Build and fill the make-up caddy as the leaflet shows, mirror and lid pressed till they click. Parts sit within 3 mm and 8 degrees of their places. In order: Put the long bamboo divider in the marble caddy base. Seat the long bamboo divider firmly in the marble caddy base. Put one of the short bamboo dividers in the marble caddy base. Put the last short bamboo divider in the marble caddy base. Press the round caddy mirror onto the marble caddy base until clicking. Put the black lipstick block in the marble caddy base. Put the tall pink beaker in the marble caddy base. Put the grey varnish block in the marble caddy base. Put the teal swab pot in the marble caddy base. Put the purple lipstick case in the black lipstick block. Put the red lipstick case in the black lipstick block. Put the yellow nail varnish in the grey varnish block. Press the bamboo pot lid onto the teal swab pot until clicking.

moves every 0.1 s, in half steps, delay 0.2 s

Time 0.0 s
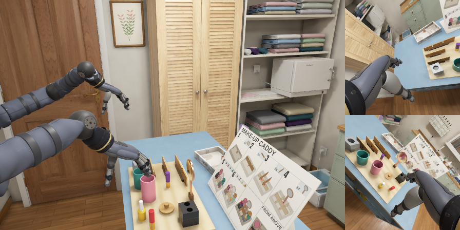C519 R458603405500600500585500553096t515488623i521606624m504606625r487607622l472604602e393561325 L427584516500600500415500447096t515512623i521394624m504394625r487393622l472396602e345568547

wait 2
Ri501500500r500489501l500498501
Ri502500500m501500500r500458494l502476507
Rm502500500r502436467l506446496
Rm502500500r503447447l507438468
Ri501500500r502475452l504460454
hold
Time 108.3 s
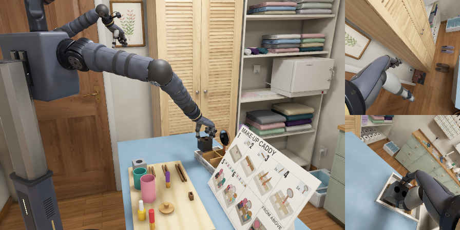C519 R534630530501600500593499537052t515514624i524581626m507581625r490543556l478542551e483535462 L414517638500600500451500413096t515512623i521394624m504394625r487393622l472396602e327500626

R498536501
R496530498501500494500
R493524497502500492500
R494518499503500493500
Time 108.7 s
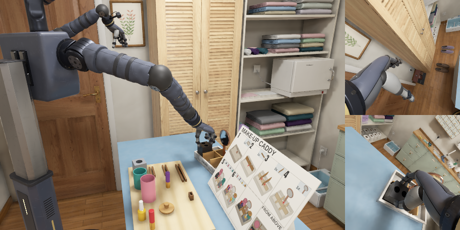C519 R534639530502600501593497537052t516514624i524581626m507581625r490543556l478542551e482541464 L414517638500600500451500413096t515512623i521394624m504394625r487393622l472396602e327500626

R497512499
R500506500
hold
hold
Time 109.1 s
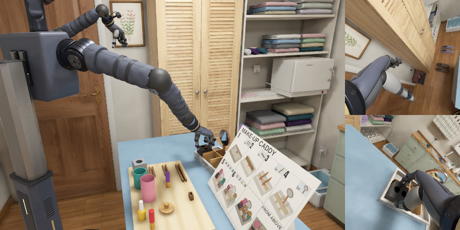C519 R534642530505600502593494537052t516514624i524581626m507581625r490543556l478542551e482543464 L414517638500600500451500413096t515512623i521394624m504394625r487393622l472396602e327500626

hold
Rt500508500i500496500m500496500
Rt499500500i500499500m500499500
R500500500500502500500t500499500i500502500m500502500
Rt500498500i500503500m500503500
Rt500497500i500504500m500504500
Rt500492500i500507500m500507500r500499502l500499501
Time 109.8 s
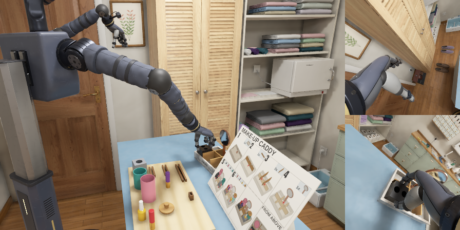C519 R534642530505600502593494537056t516512625i524582626m507582625r490543556l478542551e482543465 L414517638500600500451500413096t515512623i521394624m504394625r487393622l472396602e327500626

Ri500506500r500500504l501498505
Ri500504500r500499503l501499503
Ri500501500r500498506l501498505
Rr500498505l500500503
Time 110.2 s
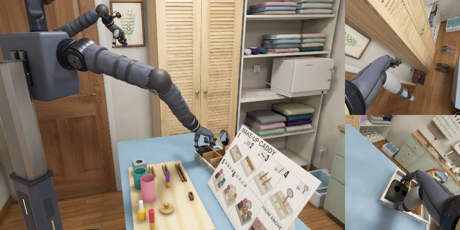C519 R534642530505600502593494536070t515504625i524589626m507589625r490542559l478540555e482543465 L414517638500600500451500413096t515512623i521394624m504394625r487393622l472396602e327500626

hold
Rm499500500r500500502l500500502
R500496500t500501500r500500502
R499478498
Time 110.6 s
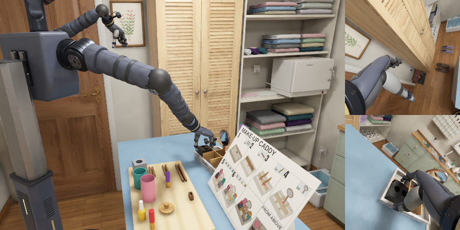C519 R534642530505600502593494536071t515504625i524590626m507590625r490540564l478540558e482543465 L414517638500600500451500413096t515512623i521394624m504394625r487393622l472396602e327500626

R493460493500498500500t500498500i500503500m500503500
R472458466498490501500l501500501
R446468437499482503500
R431476416499476503500
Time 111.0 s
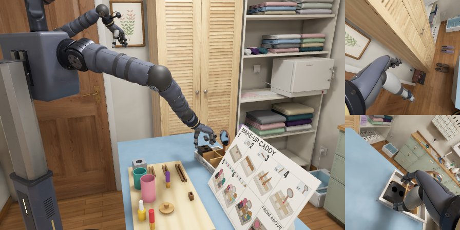C519 R531636527505600502592495539074t515503625i524592626m506592625r490540566l478540559e482536460 L414517638500600500451500413096t515512623i521394624m504394625r487393622l472396602e327500626

R419482405499476503500
R414484401499478503500
R415484402498480504500e482424476
R417482401498480504500e476434470
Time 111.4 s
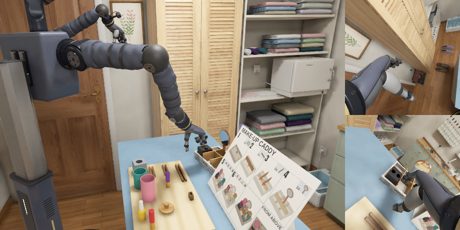C519 R515631507504600502584496554075t515502625i524592626m506592625r490540566l479540559e480517452 L414517637500600500451500413096t515512623i521394624m504394625r487393622l472396602e327500626

R418482400499482503500e477442474
R418482400499484503500
R414484401499484503500
R418482403499484503500
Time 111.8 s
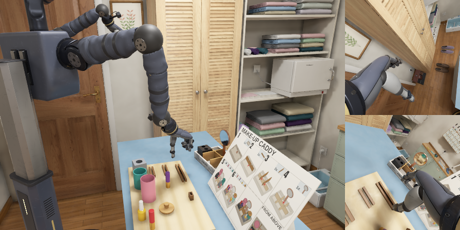C519 R500628488503600501577497564075t515502625i524592626m506592625r490540566l479540559e476506447 L414517638500600500451500413096t515512623i521394624m504394625r487393622l472396602e327500626

R418482403499484503500
R419482405499484503500
R419484409499484503500e493494497
R432494422498486501500e488506484
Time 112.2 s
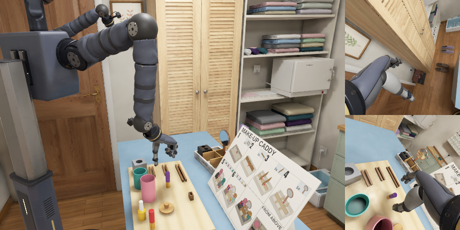C519 R482624466501600501569499573075t515502625i524592626m506592625r490540566l479540559e473498445 L414517638500600500451500413096t515512623i521394624m504394625r487393622l472396602e327500626

R447508439498490501500e495518484
R469522463499494503500e512536500
R488532484e523544514
R498524497e513530509
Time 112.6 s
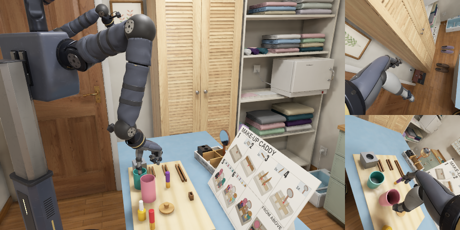C519 R468623450500600500562500578075t515502625i524592626m506592625r490540566l479540559e471499443 L414516637500600500451500413096t515512623i521394624m504394625r487393622l472396602e327500626

Re505510504
hold
hold
R499500498
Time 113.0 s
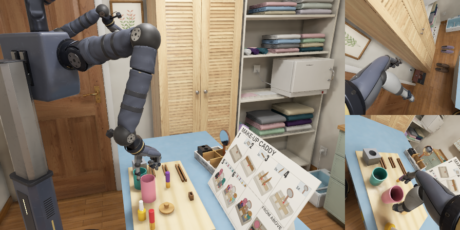C519 R468627450500600500562500579075t515502625i524592626m506592625r490540566l479540559e474505445 L414517638500600500451500413096t515512623i521394624m504394625r487393622l472396602e327500626

hold
hold
hold
hold
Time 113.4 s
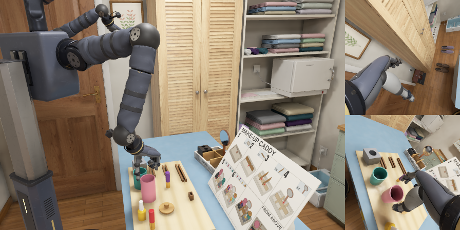C519 R468627449500600500562500579075t515502625i524592626m506592625r490540566l479540559e474505445 L414517638500600500451500413096t515512623i521394624m504394625r487393622l472396602e327500626

hold
R500518500
R501536502t500503500i500497500m500496500
R502542503t500511500i500490500m500488500
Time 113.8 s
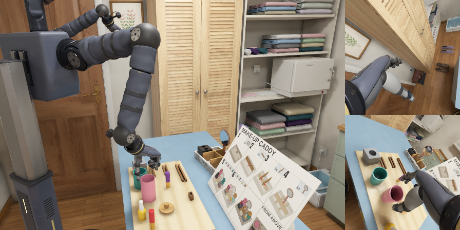C519 R468627449500600500562500579075t515502625i524592626m506592625r490540566l479540559e474505445 L414517638500600500451500413096t515512623i521394624m504394625r487393622l472396602e327500626

R501538502i500490500m500488500
R500522500t500510500i500490500m500494500
Rt500503500i500496500m500496500
Rt500499500i500501500m500499500
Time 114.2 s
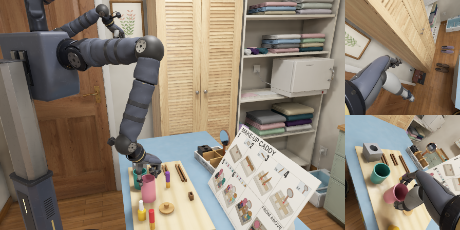C519 R468636450499600500562500579056t515511625i524583626m506582626r490540566l479540559e477515447 L414517638500600500451500413096t515512623i521394624m504394625r487393622l472396602e327500626

Rt501518498i499492499m500490498r500500499l500500499
Rt503538490i498482497m500481495r500500497l500500497
Rt504548483i498476495m499476492
R500500500t503539488i498480496m499479493r500500497
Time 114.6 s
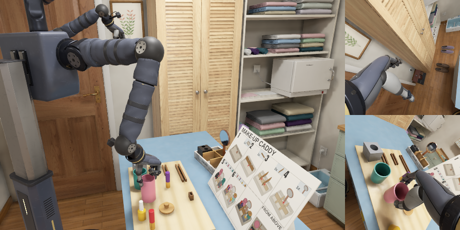C519 R468636450500600500562500579050t516515625i524580626m506579625r490540565l479540558e477515447 L414517638500600500451500413096t515512623i521394624m504394625r487393622l472396602e327500626

Rt502533491m500480495r500500497l501501498
R498496501t501525495i499485498m501484497l501501498
R500484500t500517497i500490499m501489498r500500497l501501498e498486501
R500470500t499510499i500494500m500492499r500500497l500500498e499470503
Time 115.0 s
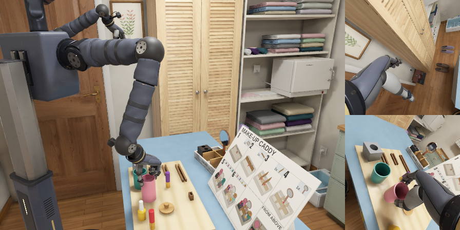C519 R468636450500600500562500579049t516515625i523580625m506579625r490540562l479540556e477515447 L414517638500600500451500413096t515512623i521394624m504394625r487393622l472396602e327500626

R500464500t499508499i499495500m500494499l500500498e493466497
R500468500t499506499i499496500m500495499r500501497l500500498
R498482501t500506499i499498499r500501499
Rt500505499m500496499r500502500l500500501
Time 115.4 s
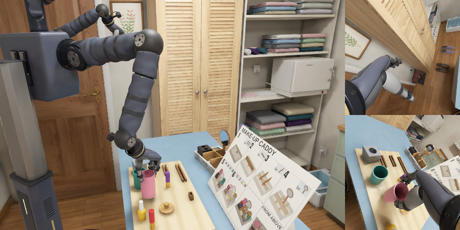C519 R468630450500600500562500579051t515513625i524579626m506579626r490540559l479541553e476510447 L414517638500600500451500413096t515512623i521394624m504394625r487393622l472396602e327500625

R500500500t500508499r500501502
Rt501512499i500496500m500494499r500501501l500500501
Rt501517498i500493500m500492498r500501499l500500499
Rm500491498l500501498
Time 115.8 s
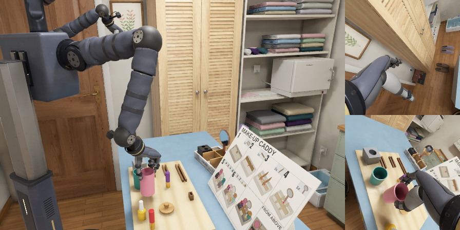C519 R468628450500600500562500579052t515512624i523579625m506578626r490542559l478541554e476507446 L414517638500600500451500413096t515512623i521394624m504394625r487393622l472396602e327500625

R498496501t501515498r499501498
R500480500500506500500t501513499i499494499m500492498r499501498
R502460503500514500500t501511499i499495499m500493498l500500499e479452485
R511438517500526500500t500510500i499496500m500494499r500500499e457418473
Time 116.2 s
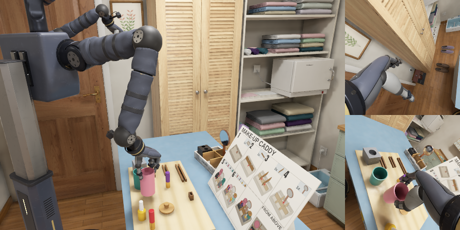C519 R468627450500600500563500578051t515513624i524579625m506578626r490543557l478542552e475506446 L414517638500600500451500413096t515512623i521394624m504394625r487393622l472396602e327500625

R520424535500530500500t500509499m500495499e441402473
R537432562499514498500i500497500e451412490
R554448589501494497500
R565468603502484499500
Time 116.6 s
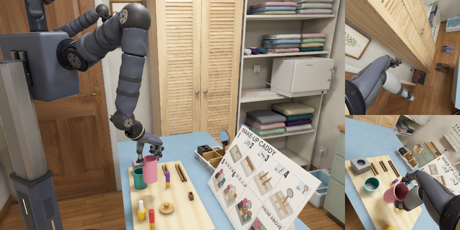C519 R471614455500600500575500566051t515512624i524579626m506578625r490543556l478542551e467492442 L414517637500600500451500413096t515512623i521394624m504394625r487393622l472396602e327500626

R570482607500484500500t500510499i499496499
R571488606499484498500t501511499m500494499
R572490604501484497500
R575494601501484497500t501512499e525528510
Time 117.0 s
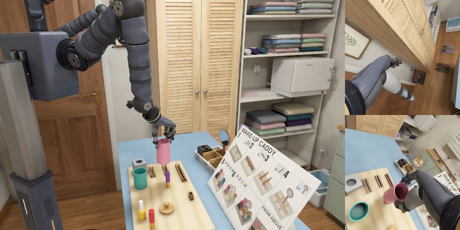C519 R485608478501600499568500574051t515513624i524579625m506578625r490543556l478541551e464483443 L414517638500600500451500413096t515512623i521394624m504394625r487393622l472396602e327500626

R577496600501486497500t500513499i500495500m500493499
R584500596501486497500
R591506592501486497500t500512499
R595510587501486497500
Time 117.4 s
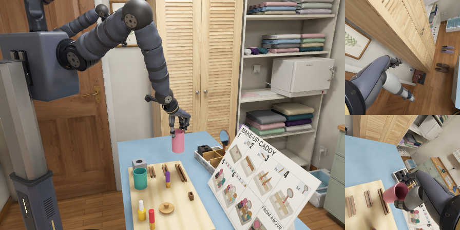C519 R502607500502600499559500581051t516513624i524579625m506578626r490543556l478541551e469488447 L414517637500600500451500413096t515512623i521394624m504394625r487393622l472396602e327500626

R596512581502488499500t500509499i499496499m500494498
R596514577502488499500t500508500i499496500
R594516571502486496500t500507500i499497500m500495499r500500501l501500501e526612512
R592516560502488496500t500509499e505658485 Le500500500
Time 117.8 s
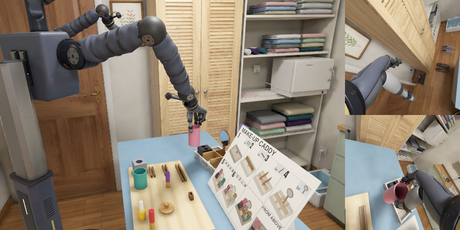C519 R525610521502600500549500587051t515513624i524579625m506578625r490543556l478541551e481504456 L414517638500600500451500413096t515512623i521394624m504394625r487393622l472396602e327500626

R593516550500492496500t501513499i500496500m500494499e490688499
R582518548500494496500t501515498i500494499m500492498e492670540
R570522544501494497500t501513498m500492498r500500499l500500499
R548524538499494498500t500512498i499495499m500493498
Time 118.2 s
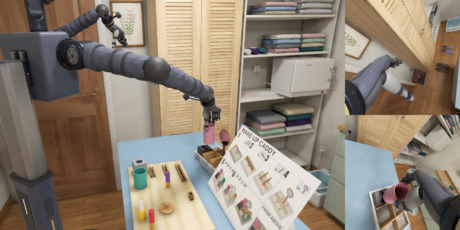C519 R542614531503600500542499591051t516513625i524579626m506578626r490543557l478542552e481532455 L414517637500600500451500413096t515512623i521394624m504394625r487393622l472396602e327500626

R523528526499496498500t500510499i499496500m500494499
R508524509t500509500m500495499
R503512501
R501500497501500497500
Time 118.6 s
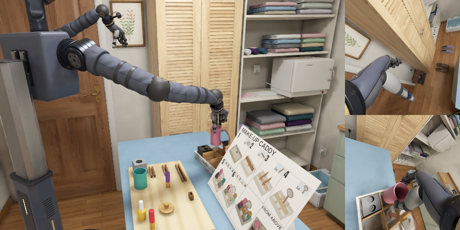C519 R550621538502600500539499592051t516513624i524579626m506578625r490543556l478541551e480552470 L414517638500600500451500413096t515512623i521394624m504394625r487393622l472396602e327500626

hold
hold
hold
Rt501513498i500495499m500493498
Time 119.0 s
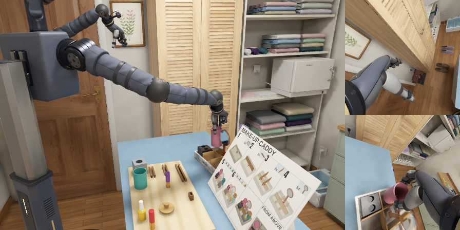C519 R550621537503600500539498592051t515512625i524579626m506578625r490543556l478541551e480552470 L414517637500600500451500413096t515512623i521394624m504394625r487393622l472396602e327500626

Rt501514498
Rt500513498
Rt500511499m500494499
Rt500510499i499496500
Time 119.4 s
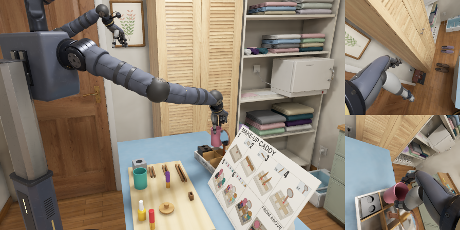C519 R550621538503600500539498592051t516513624i524579625m506578625r490543556l478541551e480552470 L414517638500600500451500413096t515512623i521394624m504394625r487393622l472396602e327500626

R500504500
R502512499500500504500t500509499m500494499
R502522499501500509500
R502530499
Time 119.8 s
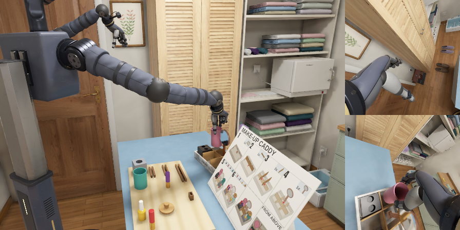C519 R551622537503600500539499592051t516513624i524579625m506578625r490543556l478541551e480552470 L414517638500600500451500413096t515512623i521394624m504394625r487393622l472396602e327500626

R500534500
R499536498
R499534498
R501528497
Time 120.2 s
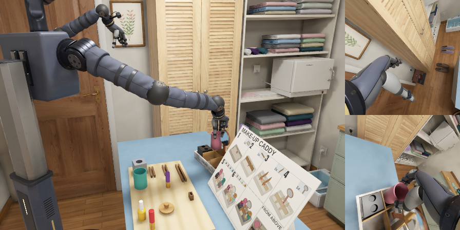C519 R551628537499600501539500592051t516512624i524579626m506578625r490543556l478541551e479556475 L414517638500600500451500413096t515512623i521394624m504394625r487393622l472396602e327500626

R501522497
R501518497
R500512500
R500504500
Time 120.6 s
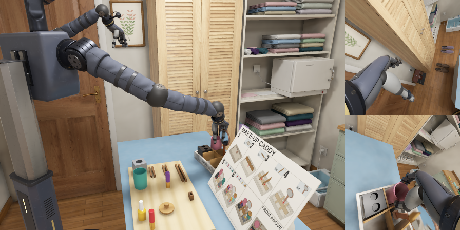C519 R551635537499600501539500592051t516512624i524579626m506578625r490543556l478541551e478560479 L414517638500600500451500413096t515512623i521394624m504394625r487393622l472396602e327500626

hold
R499500498
hold
R500500500t500511500
hold
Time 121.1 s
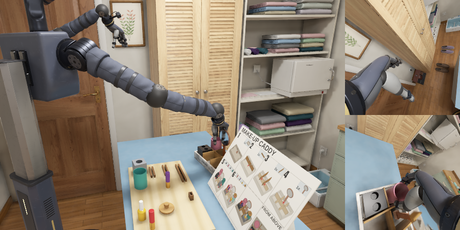C519 R551636537500600501539500592051t516512624i524579626m506578625r490543556l478541551e478560480 L414517638500600500451500413096t515512623i521394624m504394625r487393622l472396602e327500626

hold
R500496500
R500494500t500512499
R500496500502500499500t500511499
R500500500t500510499
R500502500t500509499m500495499
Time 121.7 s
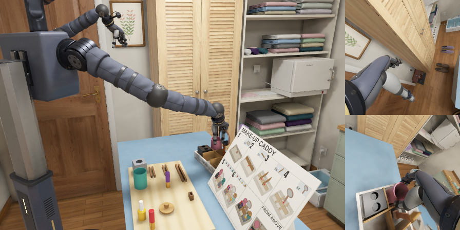C519 R551635537500600500539500592051t515513625i524579626m506578626r490543556l478541551e478560479 L414517638500600500451500413096t515512623i521394624m504394625r487393622l472396602e327500626

R500502500i500497500
R500502500r500500501l501500501
Rt500511499i500496500
Rm500494499
